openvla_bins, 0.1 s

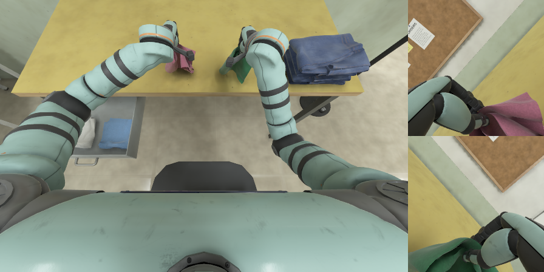R 132 -310 487, 0 -10 100, -1 -100 -10, 1, tips 13 30 105, 18 44 106, 2 43 106. L -102 -331 491, -1 -11 99, 1 99 11, 0, tips 13 -30 105, 18 -42 105, 4 -40 105. Base. Head 0 63. Camera 1322, 0 -32 -95

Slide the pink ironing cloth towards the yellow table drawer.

126 131 126 130 128 130 1 128 128 128 128 128 128 128 128 128 131 134 125 128 128 128 0 128 128 128 128 128 128 128 128 128 128 128 128 128 128
